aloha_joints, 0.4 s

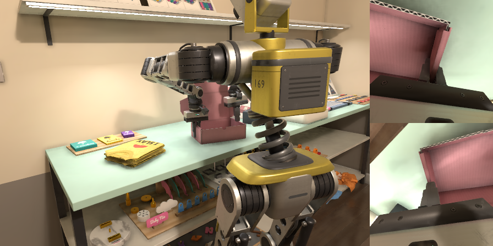R joints 96 26 -115 85 94 -74 58, 490 -142 85, 1 -11 -99, 0 99 -11, 0. L joints 88 17 -115 76 94 -65 59, 492 80 28, 1 0 -100, 0 100 0, 9. Torso joints 439. Base. Camera -636 446 387, 94 -26 -24, -28 -96 -4
[1.537, 0.298, -1.999, 1.333, 1.639, -1.138, 1.025, 0.08, 1.677, 0.446, -2.002, 1.481, 1.644, -1.285, 1.013, 0.00, 0.439, 0.000, 0.000, 0.000]

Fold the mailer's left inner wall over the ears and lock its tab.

[1.513, 0.287, -1.999, 1.301, 1.640, -1.129, 1.008, 0.07, 1.662, 0.444, -2.007, 1.469, 1.642, -1.276, 1.004, 0.00, 0.439, 0.000, 0.000, 0.000]
